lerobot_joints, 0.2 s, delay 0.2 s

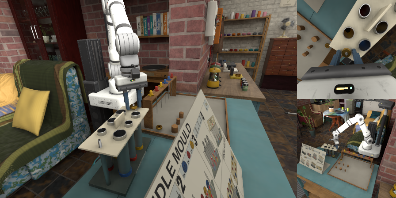R joints 49 23 102 0 55 -6, 397 -392 173, 0 0 -100, -69 -73 -1, 37. Torso joints 502. Base. Camera 667 -841 416, -38 84 -39, 92 40 -5
{"j1.pos": 49.4, "j2.pos": 23.0, "j3.pos": 101.7, "j4.pos": 0.4, "j5.pos": 55.3, "j6.pos": -6.3, "grip.pos": 34, "t1.pos": 501.6, "forward.pos": 0.0, "left.pos": 0.0, "turn_left.pos": 0.0}

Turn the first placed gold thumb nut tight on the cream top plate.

{"j1.pos": 49.4, "j2.pos": 22.8, "j3.pos": 102.1, "j4.pos": 0.2, "j5.pos": 54.7, "j6.pos": -58.3, "grip.pos": 34, "t1.pos": 501.7, "forward.pos": 0.2, "left.pos": 0.0, "turn_left.pos": 0.0}
